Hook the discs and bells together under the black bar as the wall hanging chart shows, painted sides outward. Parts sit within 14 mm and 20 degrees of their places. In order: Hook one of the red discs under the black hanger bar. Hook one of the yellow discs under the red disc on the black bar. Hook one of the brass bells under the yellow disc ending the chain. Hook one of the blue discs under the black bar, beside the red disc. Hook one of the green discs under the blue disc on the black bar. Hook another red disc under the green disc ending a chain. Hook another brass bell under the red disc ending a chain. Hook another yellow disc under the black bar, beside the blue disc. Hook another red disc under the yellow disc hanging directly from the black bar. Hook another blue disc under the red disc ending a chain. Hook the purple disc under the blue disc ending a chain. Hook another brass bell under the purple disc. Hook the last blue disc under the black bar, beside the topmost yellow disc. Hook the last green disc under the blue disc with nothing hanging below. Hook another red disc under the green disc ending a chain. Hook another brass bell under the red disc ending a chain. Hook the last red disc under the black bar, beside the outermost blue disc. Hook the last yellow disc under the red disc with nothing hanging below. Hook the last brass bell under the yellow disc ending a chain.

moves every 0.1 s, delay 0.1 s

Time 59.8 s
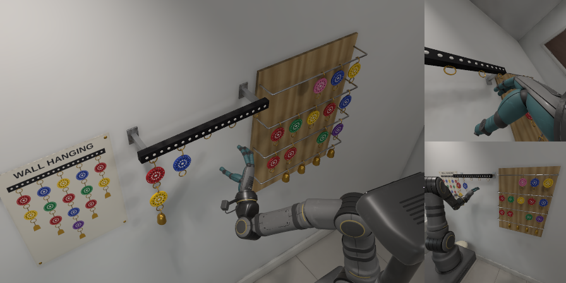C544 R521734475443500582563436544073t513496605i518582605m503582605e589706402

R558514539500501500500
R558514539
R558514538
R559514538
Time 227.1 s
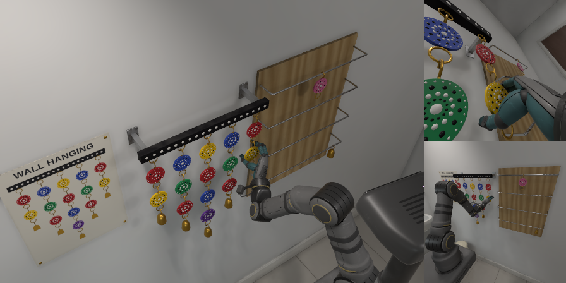C544 R535753503449502586565435540048t513507604i518569606m503564605e579713416

R523500472t500491500i500511500
R532506477t500498500i500505500
R541514488t500501500
R547524506i500499500
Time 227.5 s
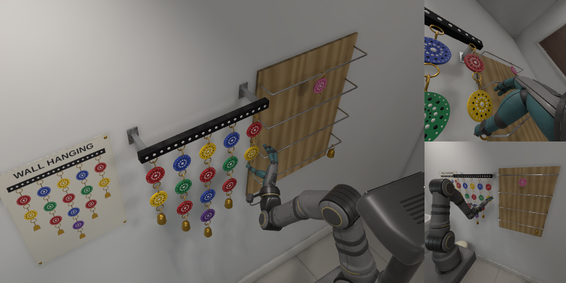C544 R543753495449502586565435540073t512496604i518582605m503581605e584710412

R549530521
R550534530499500502500e490515529
R551535533498500504500
R551535533496500506500
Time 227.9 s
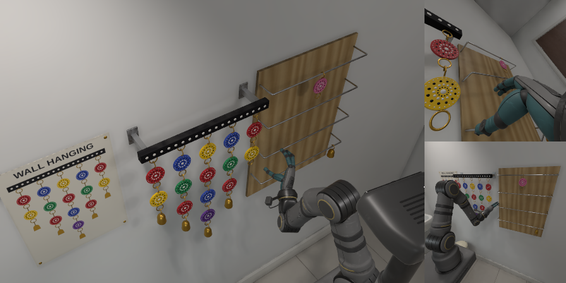C544 R561765503448502586566436541072t512497604i518582605m503581605e582713420

R551535533495500508500
R551535533494500509500
R551535533494500511500
R551535533493500512500
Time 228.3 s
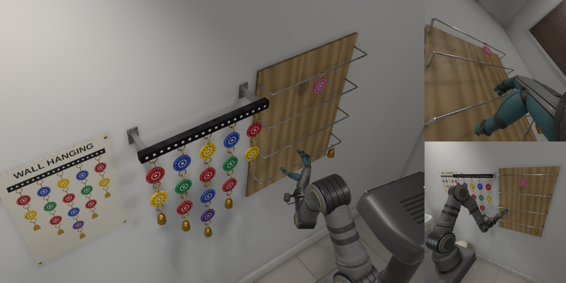C544 R575775512448502585570444544072t512497604i518582605m503581605e582719429

R551535533492499512500
R551535533492499513500
R551535532492499513500
R551535532492500513500
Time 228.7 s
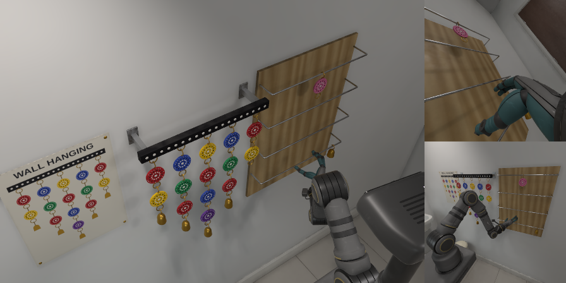C544 R592787524446501584577459549072t512497604i518582605m503581605e586728440

R551535532492500513500
R551535533491500513500
R551535533492499513500
R550535533492499512500
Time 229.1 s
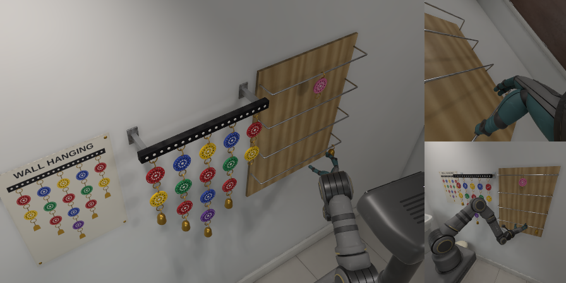C544 R611800536445501584582478553072t512497604i518582605m503581605e596740452

R549535533493499512500e527537517
R544532533493500511500
R539529533493500510500
R531524530494500508500
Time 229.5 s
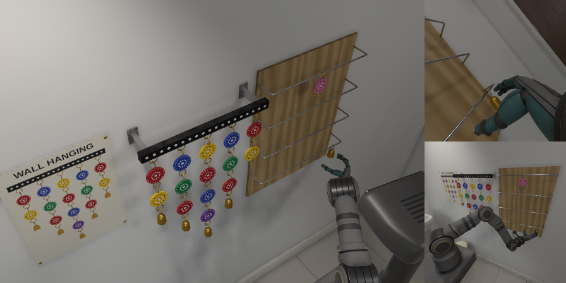C544 R625810546444500583583491556072t512497604i518582605m503581605e603750456

R524520526496500506500
R517514519
R511509514
R505504508
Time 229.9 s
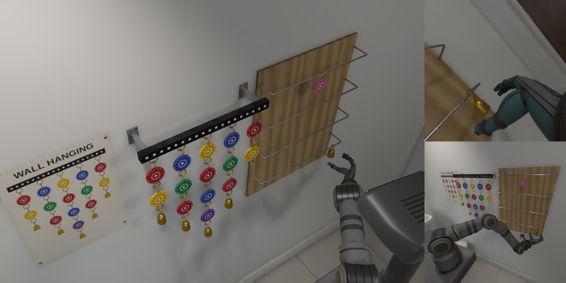C544 R633817555444500583583499556072t512497604i518582605m503581605e611761458

hold
hold
hold
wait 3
R499499500
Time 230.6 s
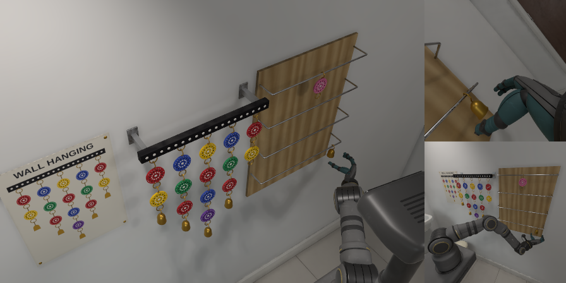C544 R634817556444500583583499556072t512497604i518582605m503581605e611762458

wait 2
R496500505t500506500i500494500m500494500
R493500509t500511500i500489500m500488500
R489500515t500512500i500488500m500488500
R488500517t500501500i500499500m500499500
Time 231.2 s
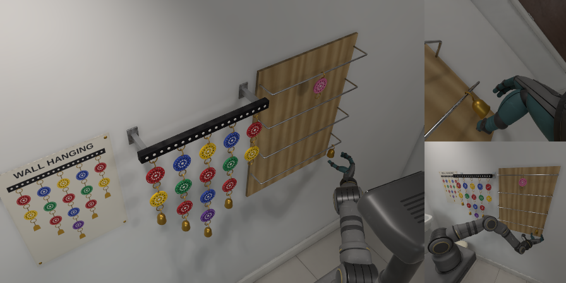C544 R632818558444500583583499556057t513504605i518574605m503574605e611763458

R489500515t500504500i500498500m500499500
R492501511499500500500t500503500i500497500m500497500
R495500507
R498500503t500501500i500499500m500499500
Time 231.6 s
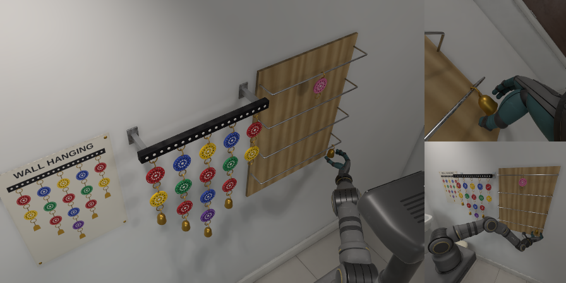C544 R629818562444500583583500556049t513509605i518570605m503570605e610766459

Rt500504500i500497500m500499500
Rt500501500i500499500
Rt500503500i500497500m500498500
Rt500499500i499500500m500499500
Rt500505500i500494500m500495500
R500499500t500510500i500489500m500490500
Rt500512500i500488500m500488500
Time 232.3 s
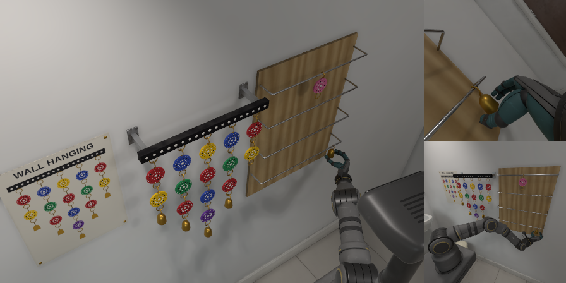C544 R629818563444500583583500556039t513513605i518564606m503565605e610766459

Rt500511500m500488500
R500497500t500499500m500495500
R500493500t500503499i500497499m500500499
R502491497t500505498
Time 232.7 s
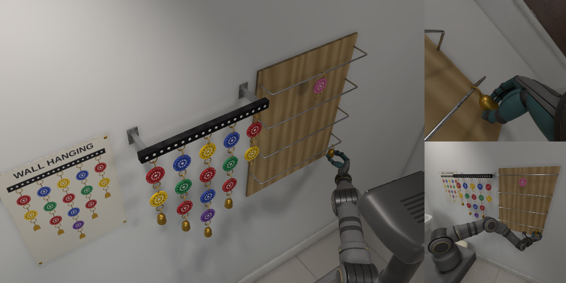C544 R629817563444500583583500556026t513518605i518556606m503556606e610765459

R506491491t501509498i500496499m500499499
R510493483
R513495475t501506499
R505493468e495477497
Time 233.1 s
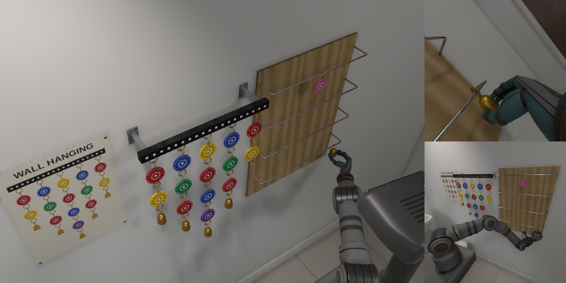C544 R630815560444501583583500556025t513519604i518556606m503558605e610762458

R488488463
R469483461
R456479461
R449477463
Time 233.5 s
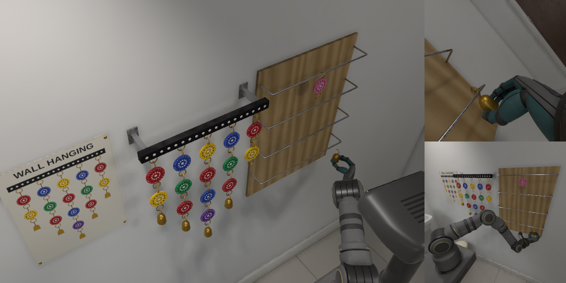C544 R629812549444501583583500556025t513519604i518556606m503558605e607752457

R445477464
R444477465
R444477465e472466477
R444476465
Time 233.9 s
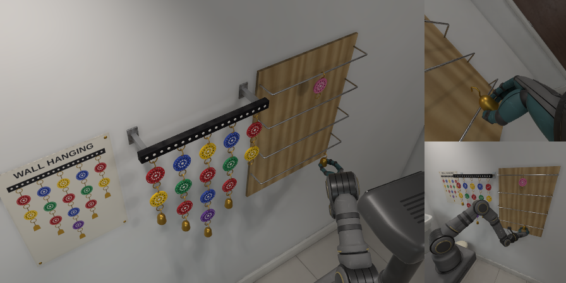C544 R612804536445501583583500555025t513519604i518556606m503558605e598738451

R444476464
R444477464
R444477465
R444477465
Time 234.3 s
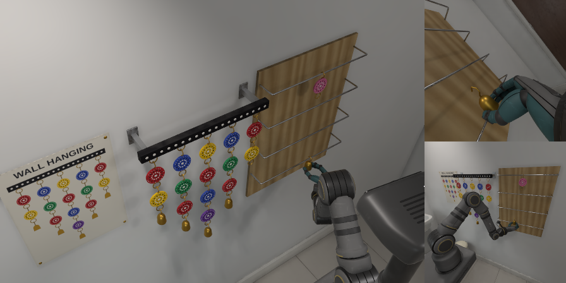C544 R592795523444501583583500556025t513519604i518556606m503558605e589725439

R445477465
R445477465
R445477465
R445477465
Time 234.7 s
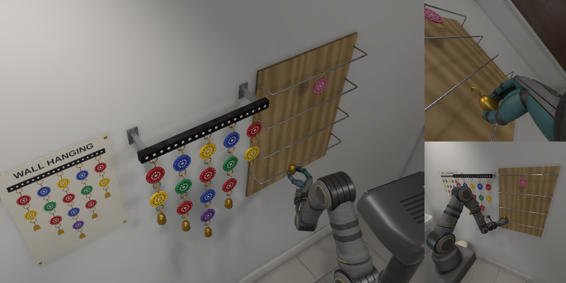C544 R573788511444501583583500556025t513519604i518556606m503558605e585717428

R445476465
R447477467
R451479470
R457482475
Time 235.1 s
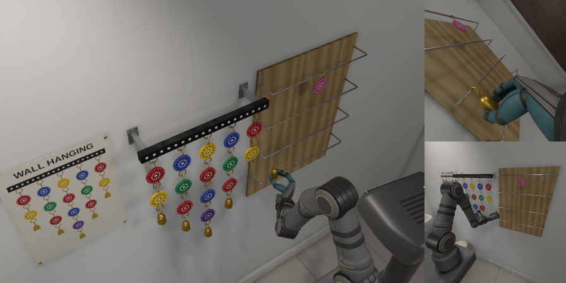C544 R555780499444501583583500556025t513519604i518556606m503558605e583713419

R464484480
R472488486
R480491490
R488494494
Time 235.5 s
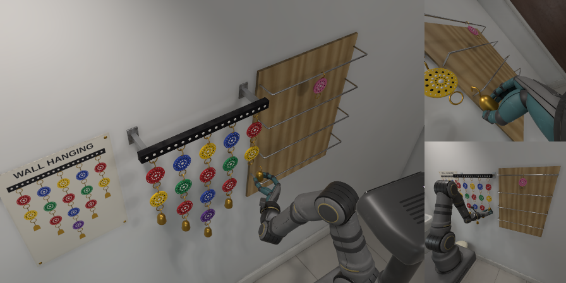C544 R545775492444501583583500556025t513519604i518556606m503558605e582711415

R494497497
hold
hold
hold
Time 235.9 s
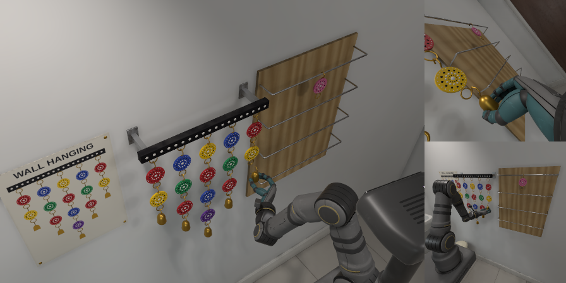C544 R541774490444500583583500556025t513519604i518556606m503558605e581711414

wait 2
R501500501
R502500502
Rt499506499m500497499
R501500501
hold
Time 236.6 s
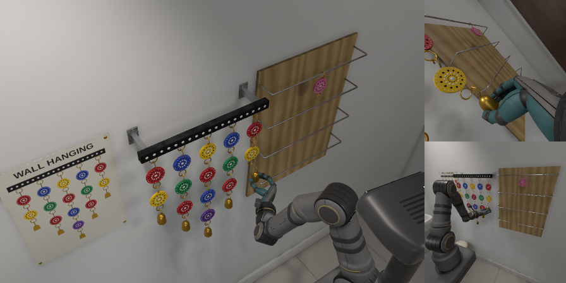C544 R542774491444500583583500556025t512519605i518556606m503557605e581711414

hold
R498499506500501500500
R495498511
R492498516500502500500
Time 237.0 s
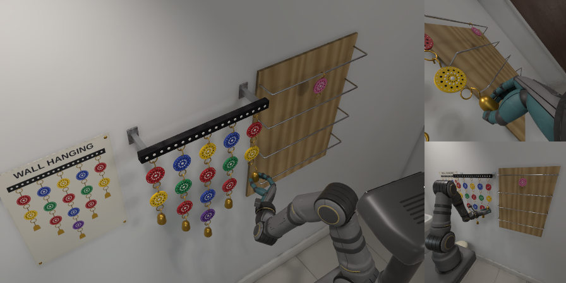C544 R541774492445500583583500555025t512519605i518556606m503557605e581712415

R491499516
R492502514t502506499
R494506510
R497508506
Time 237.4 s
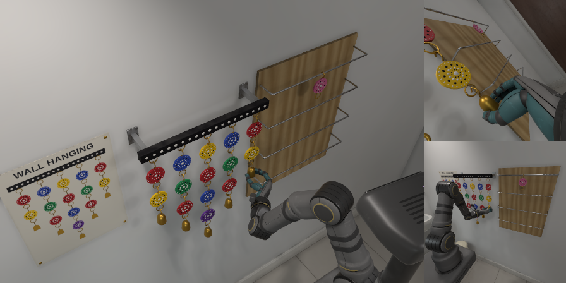C544 R538775497446500584584500554025t512519605i518556606m503557605e579714418

R499508503
hold
hold
hold
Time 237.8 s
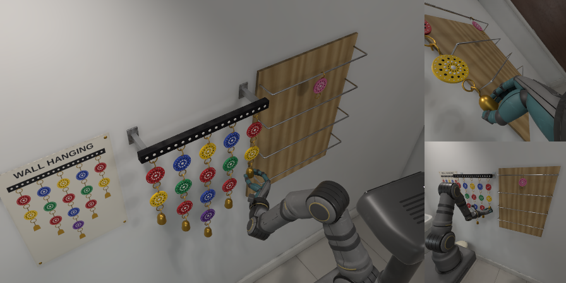C544 R538777497446500584584500554025t513519605i518556606m503557605e577715419

hold
R501501500t500503500i500498500m500499500
Rt499500500i500499500m500499500
Rt500499500i500501500m500501500
R501500500t500499500i500502500m500502500
R504500494t501498500i500503500m500503500
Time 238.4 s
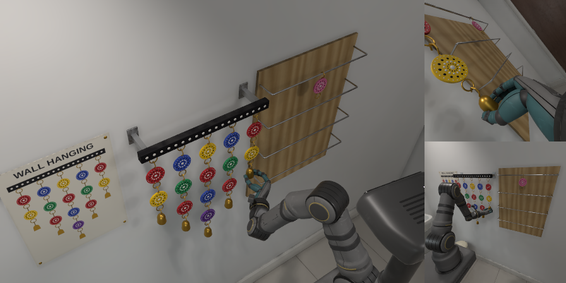C544 R538777497446500584584500554027t512518605i518556606m503557605e577715419

R509499487t500497500i500503500m500503500
R515499478t500492500i500510500m500508500
R519499472t500488500i500514500m500513500
R521499470t500484500i500518500m500517500
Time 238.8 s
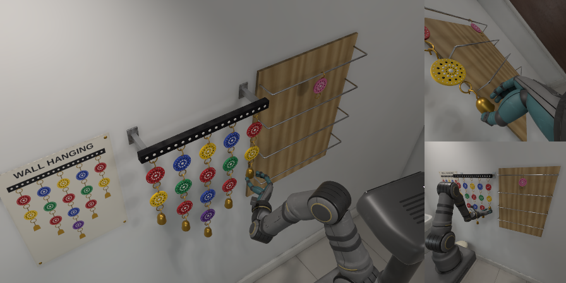C544 R540777493446501584584500554034t513514605i518561606m503562605e579714417

R520499472t500487500i500515500m500515500
R516500478i500509499
R511500485
R506500492
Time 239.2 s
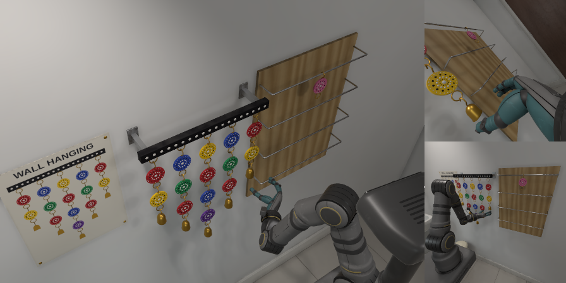C544 R547777483446500584584500554070t513498605i518580606m503580606e582710412

hold
hold
hold
hold
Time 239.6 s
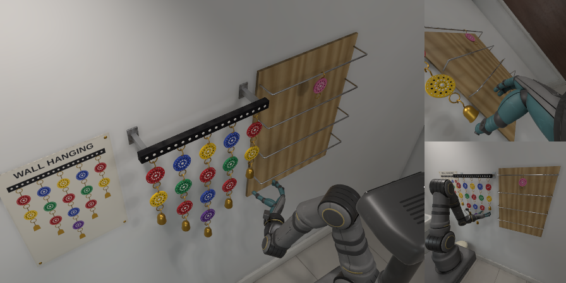C544 R548777482446500584584500554071t512498605i518581605m503581606e583710412

hold
hold
hold
hold
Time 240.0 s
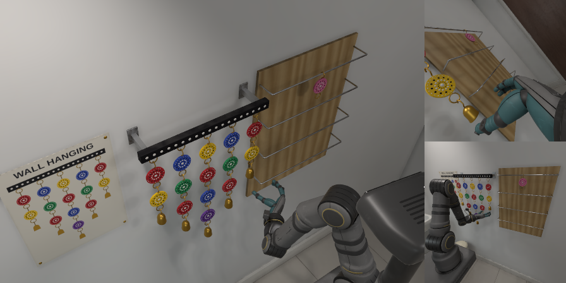C544 R548777482446500584584500554071t512498605i518581605m503581606e583710412

hold
hold
hold
hold
